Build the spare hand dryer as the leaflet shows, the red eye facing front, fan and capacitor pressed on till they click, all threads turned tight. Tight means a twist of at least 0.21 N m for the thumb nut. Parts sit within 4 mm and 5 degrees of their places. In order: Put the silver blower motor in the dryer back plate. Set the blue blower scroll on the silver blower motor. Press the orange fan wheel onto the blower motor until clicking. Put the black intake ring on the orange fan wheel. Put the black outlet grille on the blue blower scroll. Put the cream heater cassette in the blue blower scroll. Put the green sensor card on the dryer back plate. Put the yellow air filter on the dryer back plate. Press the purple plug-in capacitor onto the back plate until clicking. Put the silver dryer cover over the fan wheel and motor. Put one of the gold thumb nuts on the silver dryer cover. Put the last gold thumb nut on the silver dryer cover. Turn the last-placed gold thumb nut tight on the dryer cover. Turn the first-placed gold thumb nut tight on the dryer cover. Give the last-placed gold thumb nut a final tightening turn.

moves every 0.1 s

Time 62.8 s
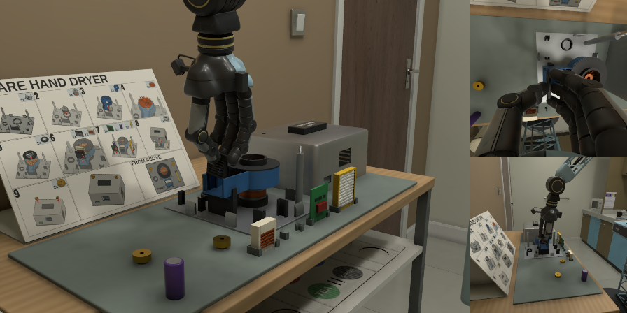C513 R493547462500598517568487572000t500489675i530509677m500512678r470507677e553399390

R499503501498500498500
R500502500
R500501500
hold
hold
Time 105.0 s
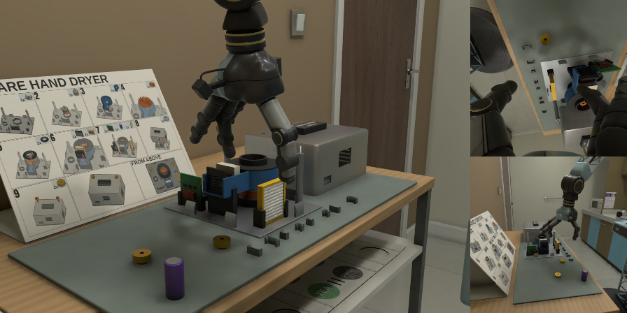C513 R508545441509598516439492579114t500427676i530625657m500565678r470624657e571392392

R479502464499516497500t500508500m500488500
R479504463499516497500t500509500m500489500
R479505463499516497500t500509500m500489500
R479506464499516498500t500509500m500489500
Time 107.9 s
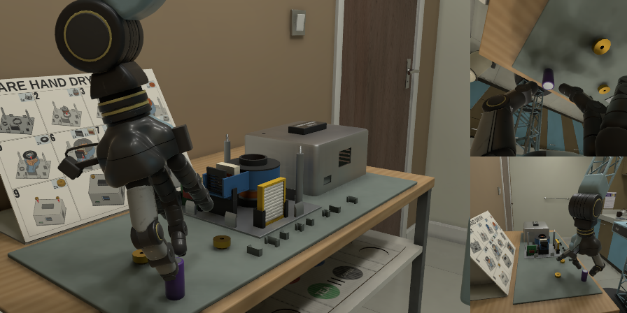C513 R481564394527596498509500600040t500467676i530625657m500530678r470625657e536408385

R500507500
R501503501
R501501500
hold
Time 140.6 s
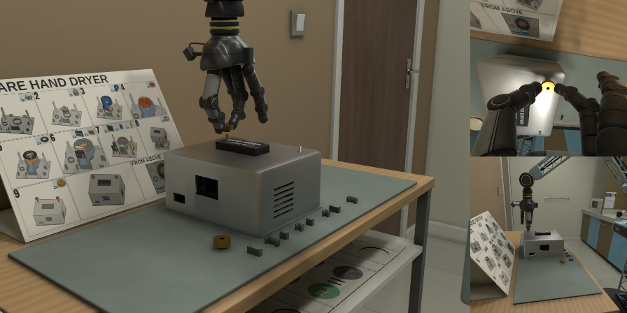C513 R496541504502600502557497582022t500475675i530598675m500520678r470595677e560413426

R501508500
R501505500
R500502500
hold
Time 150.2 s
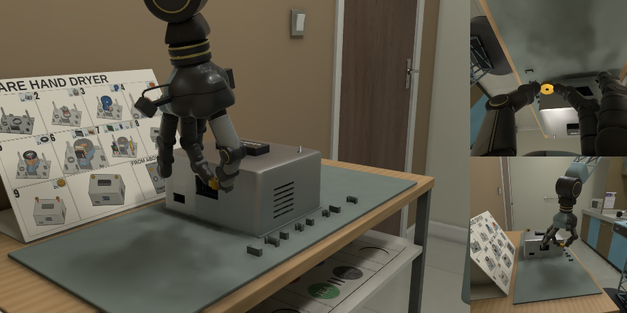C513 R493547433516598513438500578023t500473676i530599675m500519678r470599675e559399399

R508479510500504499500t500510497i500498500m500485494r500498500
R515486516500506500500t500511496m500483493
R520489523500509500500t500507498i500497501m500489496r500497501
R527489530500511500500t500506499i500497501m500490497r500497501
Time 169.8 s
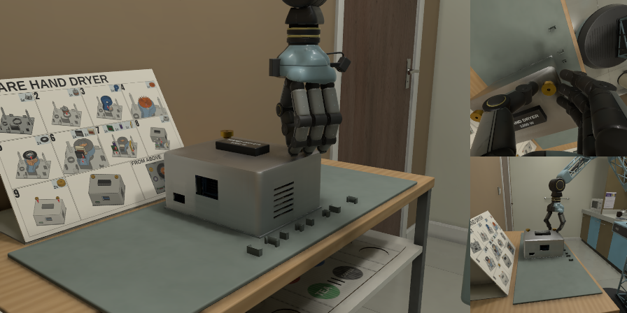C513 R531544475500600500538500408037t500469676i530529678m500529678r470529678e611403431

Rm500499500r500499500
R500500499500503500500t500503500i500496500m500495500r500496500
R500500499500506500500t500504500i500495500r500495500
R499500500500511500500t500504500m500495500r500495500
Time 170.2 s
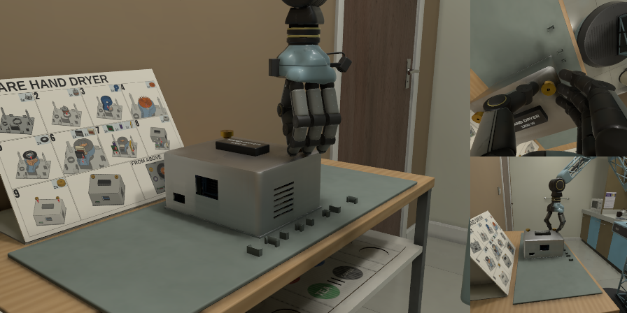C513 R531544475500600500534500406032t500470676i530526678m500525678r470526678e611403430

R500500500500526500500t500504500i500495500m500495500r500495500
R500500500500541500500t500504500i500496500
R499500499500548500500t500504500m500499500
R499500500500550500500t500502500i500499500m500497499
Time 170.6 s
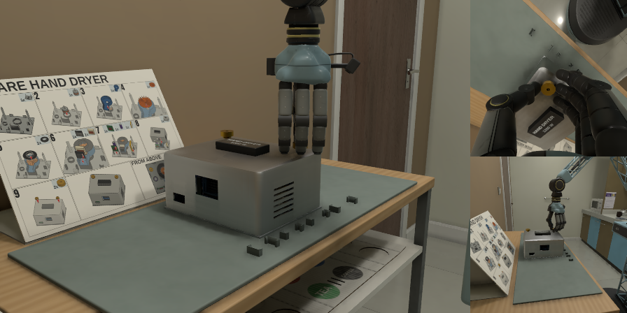C513 R531544474500600500482500402026t500474676i530521678m500523678r470521678e605400426

R500500501500549500500t500509497i500496499m500494498r500496499
R500500500500548500500t500515494i500493497m500490497r500492497
R500500500500548500500t500517493i500492497m500489496r500492497
R500499500500548500500t500517494i500493498m500487496r500493498
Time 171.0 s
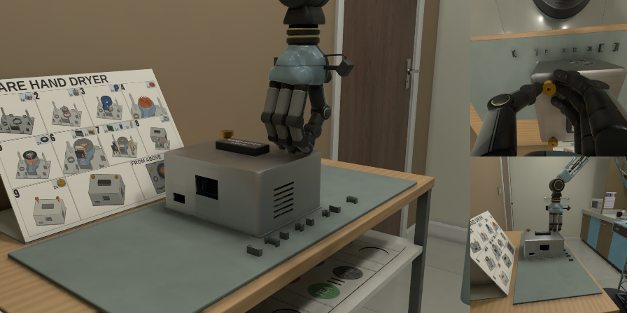C513 R531545475500600499427500432022t500477675i530516676m500522678r470516676e598397420

R499499500500547500500t500516494
R499499499500547500500t500515495m500486496e488497490
R499499499501547500500t500513495m500488497
R499499500500548500500t500511496i500501501m500489497r500501501
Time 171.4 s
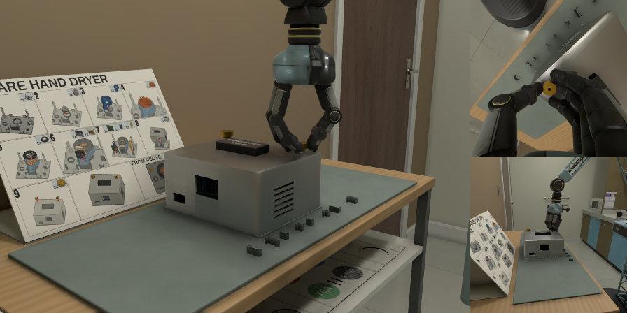C513 R532545475499600500400499505022t500478675i530511675m500523678r470511675e592396416

R498499500500548500500t500508497i500503501m500490497r500503501
R498499500500547499500t500506498i500504501m500491498r500504501
R499499500500547499500t500504498i500504501m500493498r500504501
R499499501500548500500t500504499i500503501m500492498r500503501
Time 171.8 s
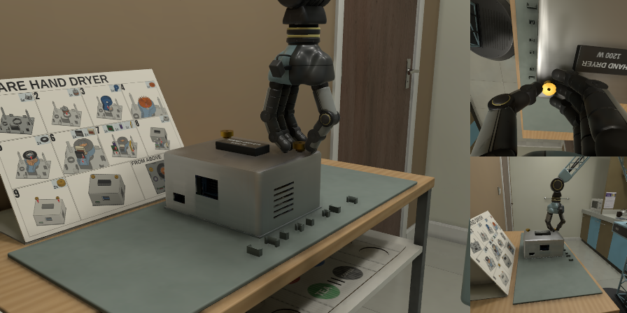C513 R531545474500600500427500569023t500477675i530515676m500522678r470514676e586395412

R499499500500548500500t500506498i500501501r500501501
R499499500500547500500t500510497i500499500m500491497r500499500
R500500500500547500500
R500499500500547500500
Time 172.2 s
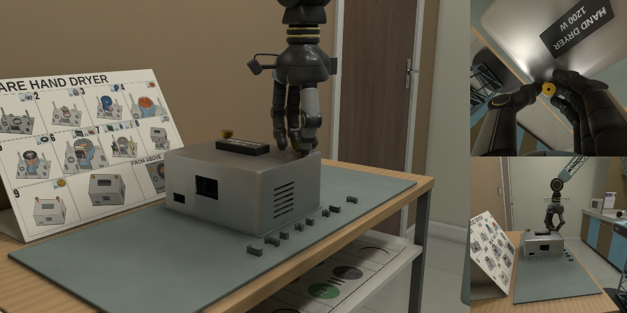C513 R531545474500600500490500600022t500477675i530515677m500522678r470515677e581394408

R500499500500548500500t500507498m500492498
R500499500500548500500t500506498i500501500m500492498r500501500
R500499500500547500500t500505498m500493498e492500495
R500500500500547500500t500504499i500502501m500493498
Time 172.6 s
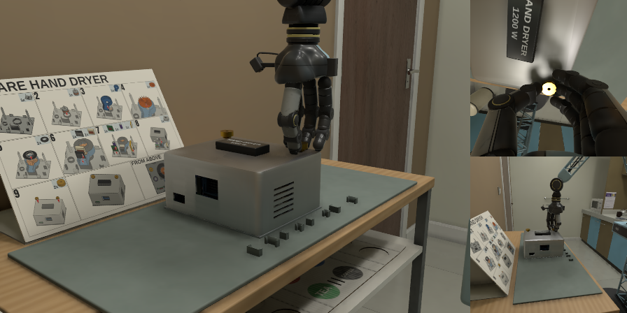C513 R531544474500600500557500582023t500477676i530515676m500523679r470515677e577394405

R500500500500548500500t500503499r500501501
R499500500500548500500t500505499m500493498
R500500500500547500500
R500500500500547501500t500504499m500493498
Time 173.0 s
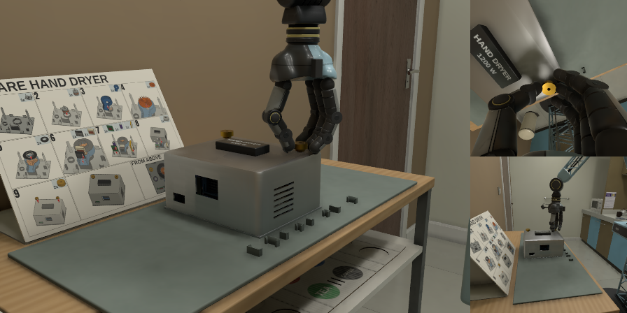C513 R531545475500600500597500525023t500476676i530517677m500522679r470516677e572394402

R500500500500548501500t500502499i500501500m500494498r500501500
R500500500499548500500m500495499
R500500500499547500500t500501499i500502500r500502500
R499500500500533500500
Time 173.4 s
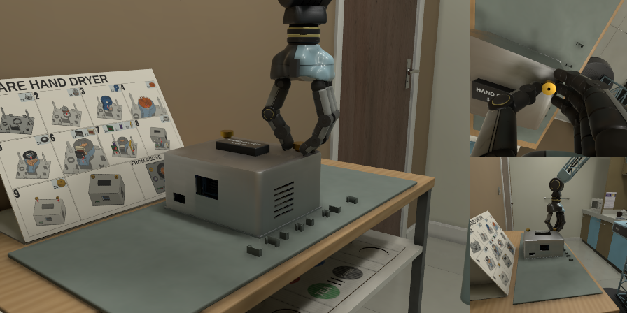C513 R531544475499600500590500455024t500476676i530518677m500523679r470517677e566395398

R499500499500514500500t500504499i500499500m500493498r500499500
R500500500500503500500t500507498i500498499m500491497r500498499
R500500500t500510497i500496499m500489497r500496499
Rt500509497m500491497
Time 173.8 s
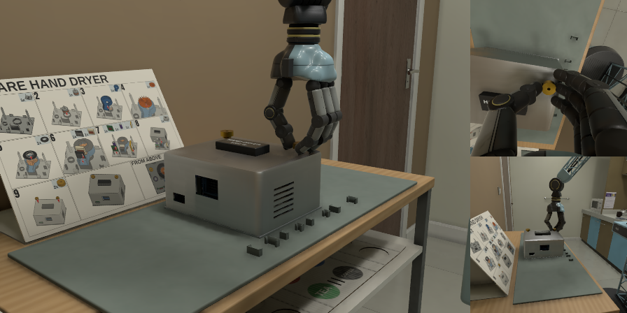C513 R531544475500600500583500444023t500477676i530516677m500523679r470516677e565395397

R500500500500497500500t500503499i500499500m500496499r500499500
R500499499500493500500t500499500i500502501m500501500r500502501
R500498499500479500500t500498500i500503501r500503501
R500498500500464500500i500504501r500504501
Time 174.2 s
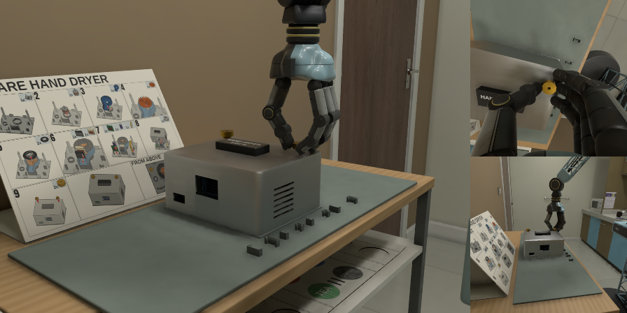C513 R531544474500600500590500457025t500476676i530517677m500524679r470516677e566395398

R501497501500455500500t500498500i500503500m500501500r500503500
R500497500500452500500t500498500i500503500m500502500r500504500
R500497500500452500500t500494500i500507500m500506499r500507500
R500499500500454500500t500494500i500509500m500505499r500509500
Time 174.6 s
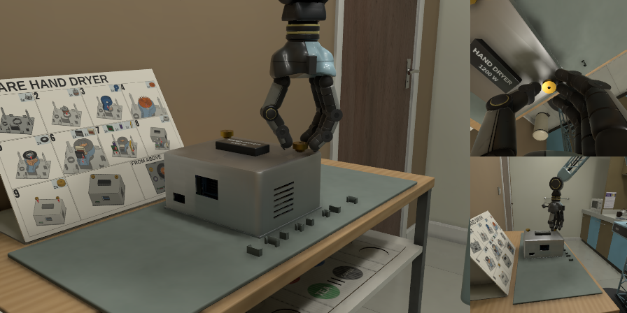C513 R531543474500600500599500516029t500473676i530520677m500526679r470519677e571394401

R500500500500455501500t500496500m500503499r500508500
R500500500500455501500t500499500i500504501
R501499500500454500500m500499500
R500500500500454500500e514500509
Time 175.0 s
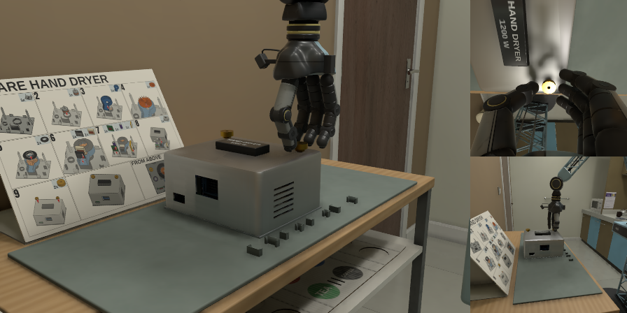C513 R531543475500600499560501580037t500469676i530528678m500529678r470528678e576394404

R500500500500455500500
R501500500500455500500
R500500500500455500500
R500500500500454500500
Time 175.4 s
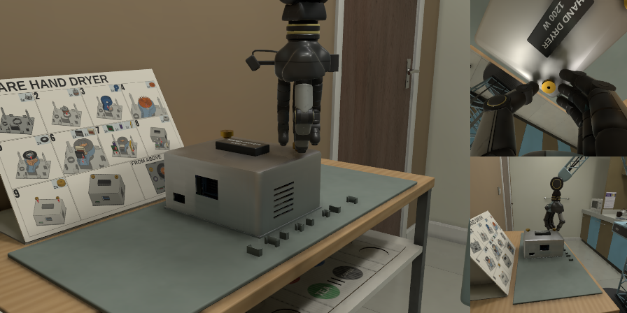C513 R531543474500600500496500600037t500469676i530528678m500529678r470529678e581394407

R500500500500454500500r500500501
R500500500500453500500
R500500500500453500500
R500500500500453500500
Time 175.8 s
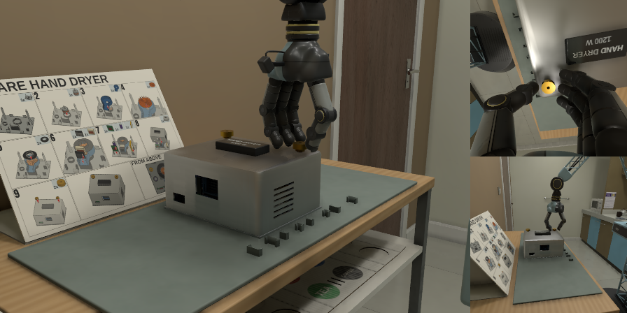C513 R531543475500600500433500574037t500469676i530528678m500529678r470529678e586394410

R501500500500453500500
R501501500500452500500e514502512
R500501500500452500500
R500500501500453500500i500501500
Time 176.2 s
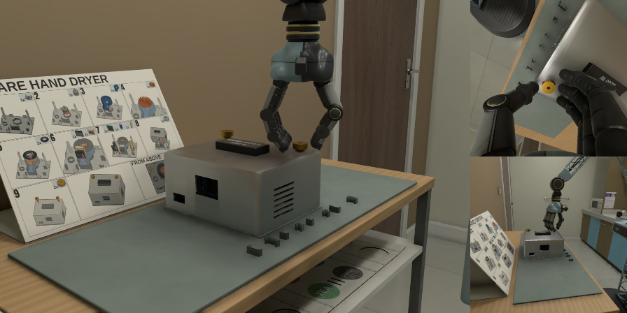C513 R531543475500600500401500512037t500469676i530528678m500529678r470529678e591395414

R500500500500453500500
R500500500500453500500
R500500500500452500500
R500500500500452500500
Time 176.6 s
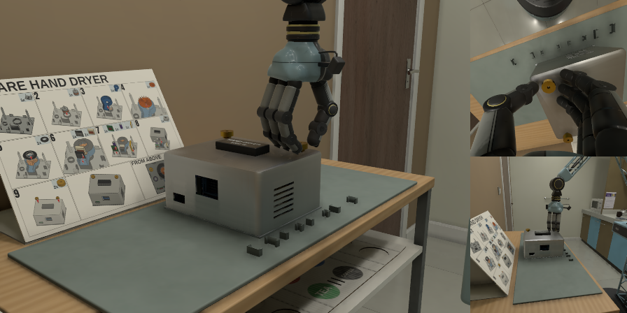C513 R531543475500600500417500444037t500469676i530529678m500529678r470529678e597396418

R500501500500453500500
R501502500500452500500
R500502500500451500500e518508516
R500503500500450500500
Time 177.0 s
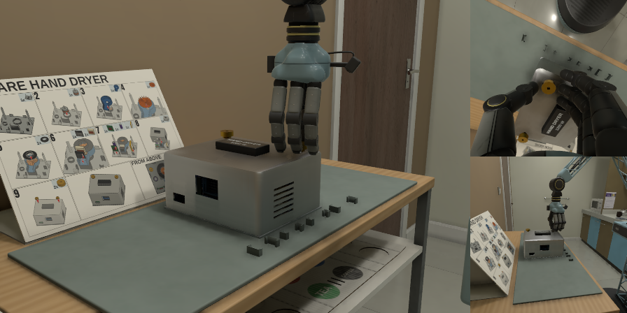C513 R531544475500600500475500403037t500469676i530529678m500529678r470529678e604399424

R500503500500451500500
R500503500500460500500
R500502500500472500500
R501502500500485500500r500501500
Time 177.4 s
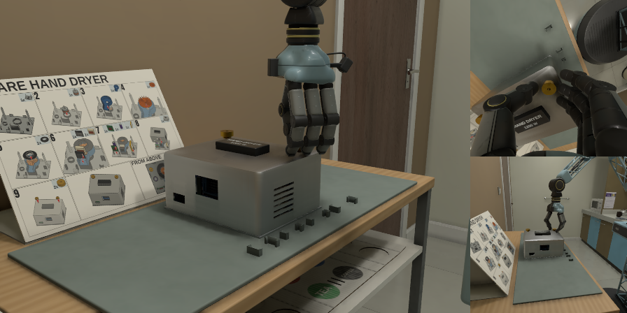C513 R531544475500600500534500406037t500469676i530529678m500529678r470528678e610402430

hold
hold
Ri500498500r500499500
R500501499500503500500t500504500i500495500m500496500r500496500
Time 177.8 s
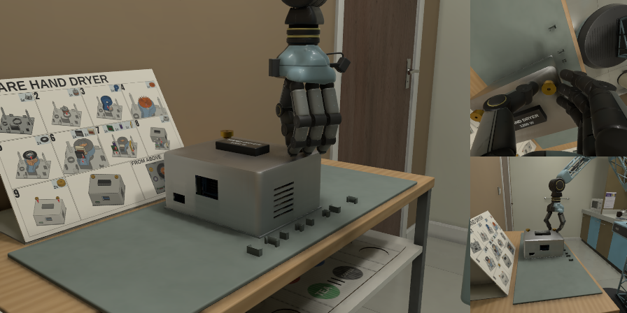C513 R531544475499600500538500408036t500469676i530529678m500528678r470528678e610403430

R500501499500506500500t500505500i500494500m500495500r500495500
R500501500500512500500i500494500m500495500r500495500
R501501500500527500500t500505500i500495500m500495500r500495500
R501501500500542500500t500505500m500496500
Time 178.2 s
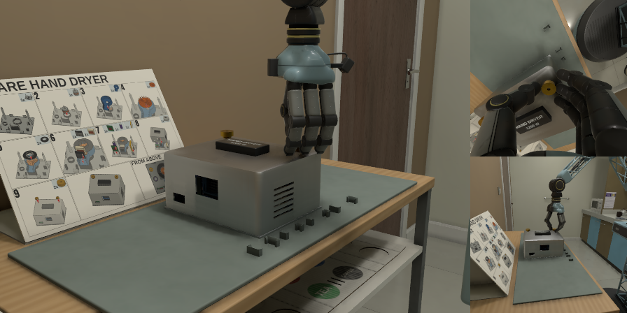C513 R531544475499600500526500403027t500473676i530523678m500524678r470523678e608401428

R500501500500550500500t500505498i500497499m500498499r500498499
R499501500499551500500t500512496i500494498m500494498r500495498
R500501500499550500500t500517493i500492497m500491497r500492497
R500501499500549500500i500493497m500490497
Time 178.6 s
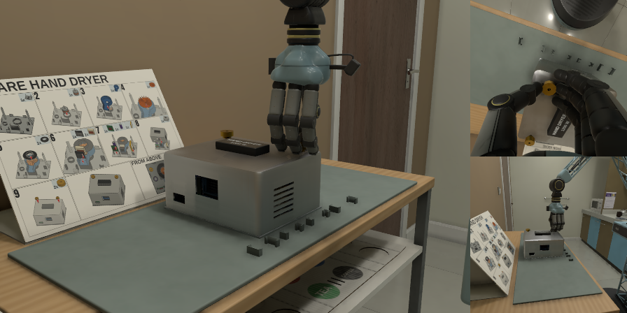C513 R532545475500600499449499414023t500477675i530516677m500523678r470517676e601398422

R499500499500549500500t500516494i500494498m500488496r500494498
R499500499500549500500
R498500499500548500500m500487497r500498500
R498500499500548500500t500513496m500487497r500500501
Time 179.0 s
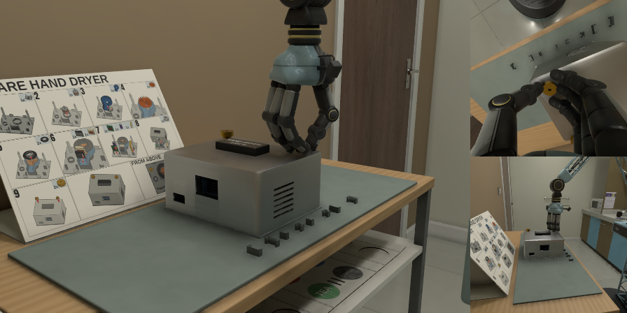C513 R532545475500600499405499469022t500478675i530511675m500524678r470511675e594396417

R498500500500549500500t500512496i500501501m500489498r500501501
R498500500500549500500t500511496i500502501m500490497
R498500500500548500500t500509497i500503501m500492498r500503501
R498500500500548500500t500506498i500504501m500493498r500504501e489499493
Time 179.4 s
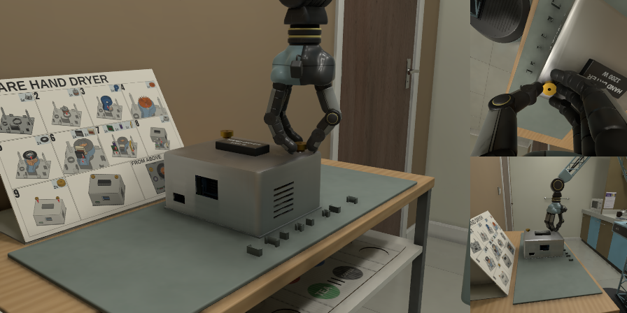C513 R532545474499600499408500539022t500478675i530512675m500523678r470513676e588395413

R499500501500548500500t500504499m500494499
R499500501500549500500i500503501r500503501
R499500501500549500500t500506498i500501501m500492498r500501501
R499501501499548500500t500508497
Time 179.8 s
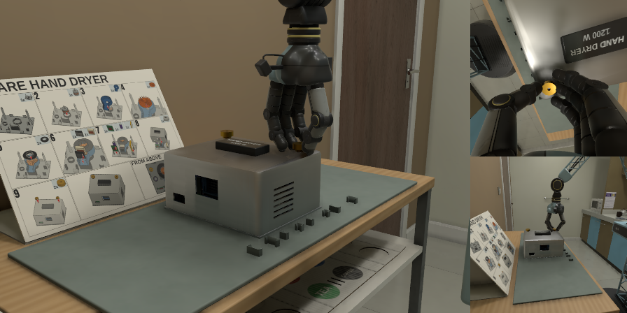C513 R531545474499600500456500590023t500476676i530515677m500523678r470516677e583394410

R500501501499547500500t500507498m500493498
R500500500500548500500t500506498m500494499
R500500500500548500500t500505498i500501500m500495499r500501500
R500501500500548500500t500504499m500495499
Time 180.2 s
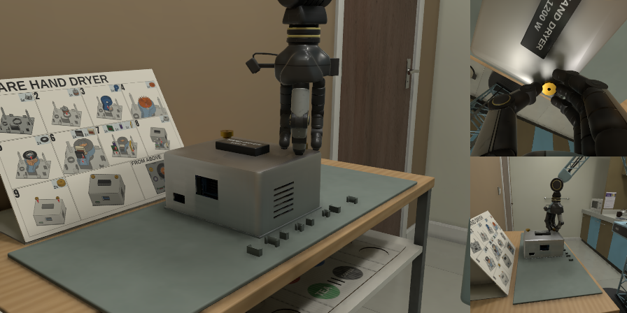C513 R531545474499600500525501597024t500476676i530515677m500523678r470516677e578394406

R500501500500548500500t500502499i500502500m500496498r500502500
R500501500499547500500t500504499m500496499
R500501500499547500500t500506498i500499500m500494498r500499500
R500500500500548500500t500509497i500498499m500492498r500498499
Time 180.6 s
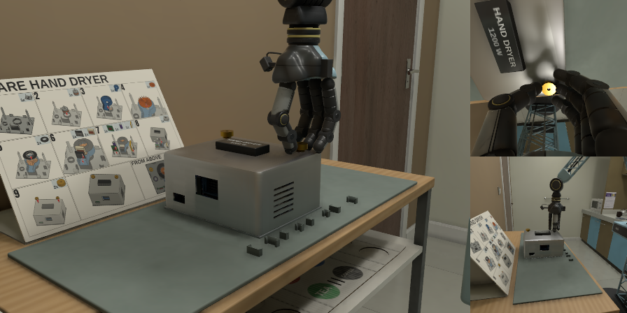C513 R531545475499600500577501564024t500476676i530517677m500523678r470518677e573394403

R500500499500548500500t500512496i500496499m500491498r500496499
R500500500499547500500t500509497i500498499m500492498r500498499
R501500500499547500500t500508497i500499500m500492498r500499500
R501500499500548500500t500506498i500501500m500493498r500501500e490502493
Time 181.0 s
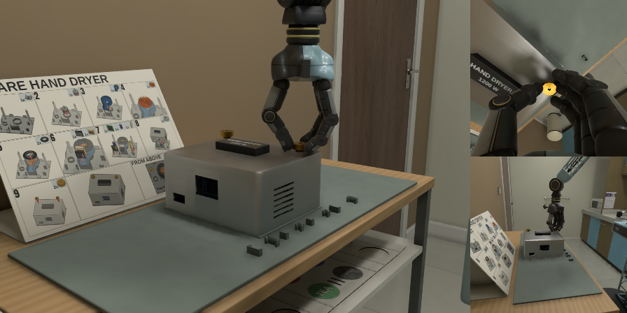C513 R531545475500600500599500490023t500477676i530514676m500523678r470515676e567395399

R500500499500547500500t500505499i500502501m500494499r500502501
R500500499500533500500t500504499
R500500499500515500500
Rt500503499i500501501m500495499
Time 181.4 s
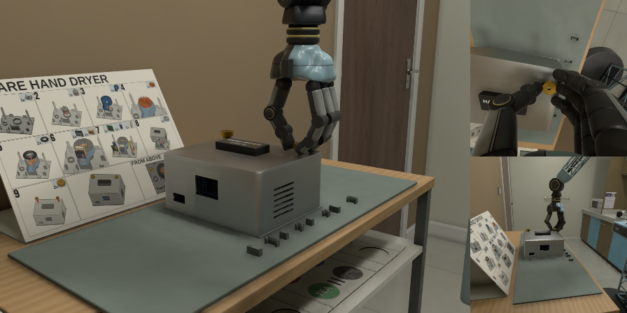C513 R531545475500600500583500444024t500476676i530516677m500523678r470517677e564396397

Rt500502499i500502501r500502501
Rm500496499r500502500
R500501499500497500500t500501500i500500499m500498500r500501500
R500500499500492500500t500501500m500501500r500499499
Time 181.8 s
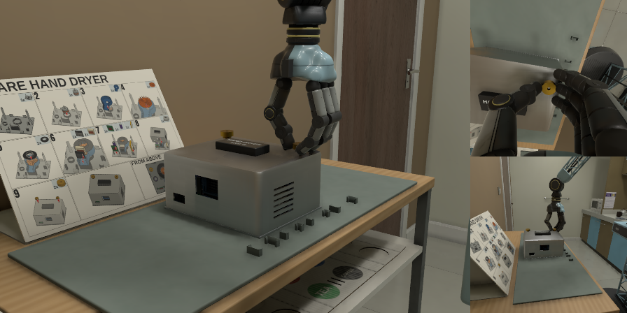C513 R531545475500600500583500444024t500476676i530517678m500523678r470518677e564396397

R500499500500479500500t500499500r500499500
R500498500500464500500i500501500m500501500r500501500
R500497501500455500500t500499500m500501500
R500497500500452501500t500498500i500503501m500502500r500503500
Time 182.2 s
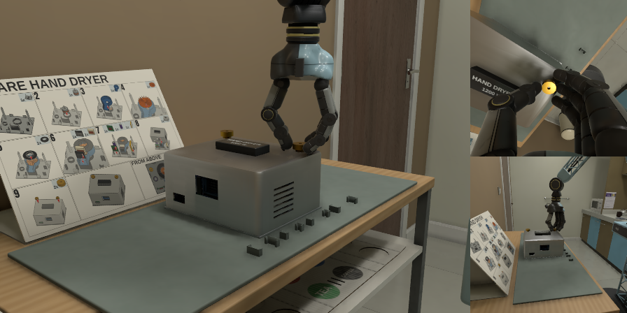C513 R531544474500600500598500480027t500475676i530517677m500524679r470518677e568395399

R500498500500453501500t500494499i500507500m500506499r500507500
R501499500500454500500i500510501m500507499r500509500
R500499500500454500500t500496500i500509501m500504500r500508501
R500500500500454500500m500501500
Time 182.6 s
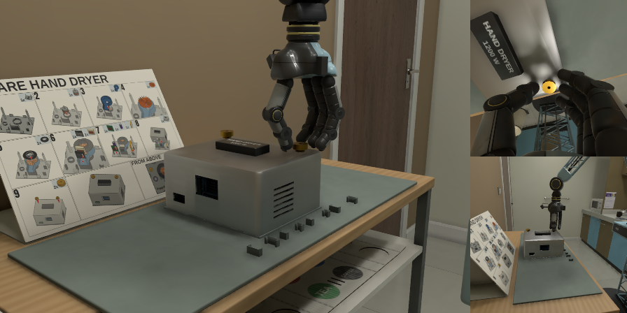C513 R531543474500600499583501556038t500469676i530526678m500531678r470526677e573394402

R501500500501455500500m500498500
R501500500500455500500
R500500500500455500500
R500500501500455500500
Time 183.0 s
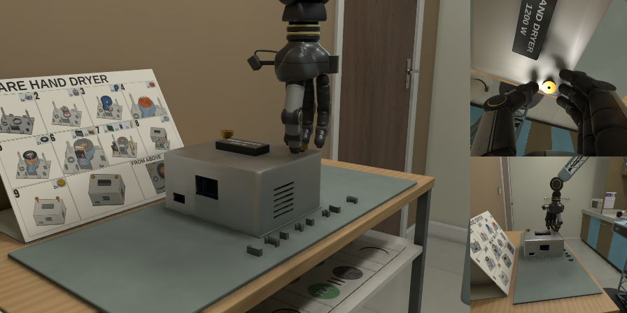C513 R531543474500600500530500596038t500469676i530528678m500529678r470528678e578394405

R500500500500455500500
R500500500500454500500e514500510
R500500500500453500500
R501500500500453500500
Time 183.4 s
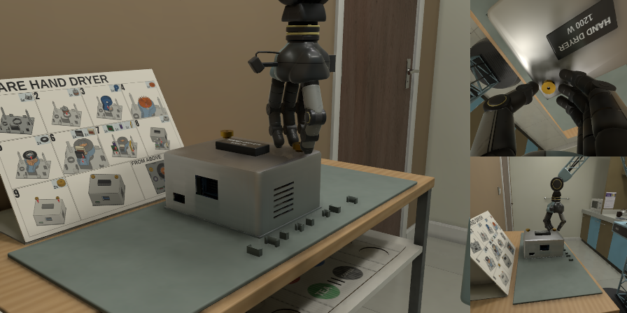C513 R531544474500600500470500596038t500469676i530528678m500529678r470528678e583394409

R500500500500453500500
R500500500500453500500
R500500500500453500500
R501500500500453500500
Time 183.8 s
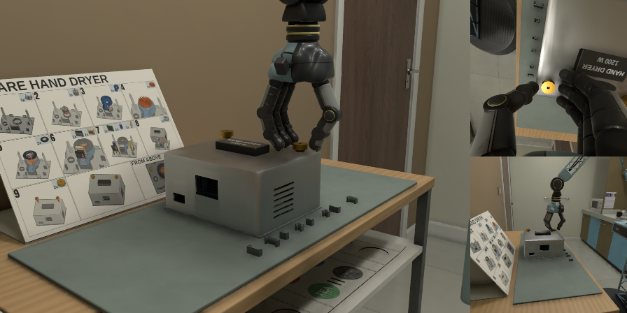C513 R531543475500600500411500546038t500469676i530528678m500529678r470528678e588394412

R500501500500452500500
R500501500500452500500
R500500500500453500500
R500500500500453500500
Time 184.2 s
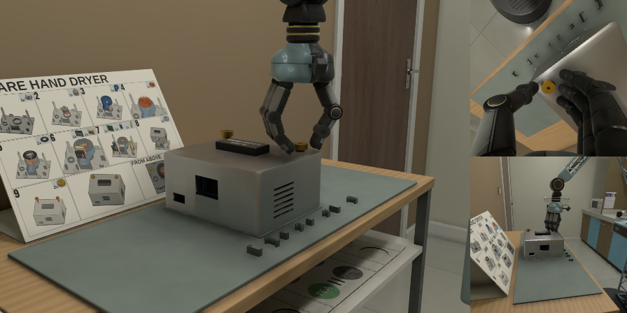C513 R531544475500600500401500485038t500469676i530528678m500529678r470528678e593395416

R500500500500453500500
R500500500500453500500e516505513
R501500500500452500500
R501501500500452500500
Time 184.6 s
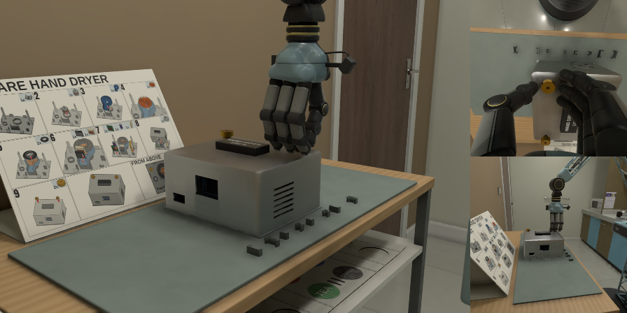C513 R531543474500600500435500424038t500469676i530528678m500529678r470528678e599397421

R500503500500451500500
R499504500500450500500
R500503500500451500500
R500503500500460500500
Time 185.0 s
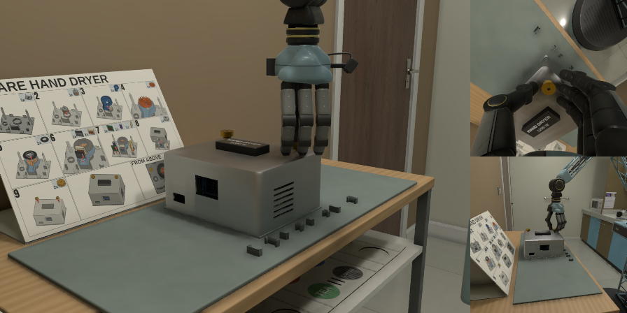C513 R531544475500600500512500401037t500469676i530528678m500529678r470528678e606400427

R500503500500472500500
R500503499500485500500
Rr500501500
hold
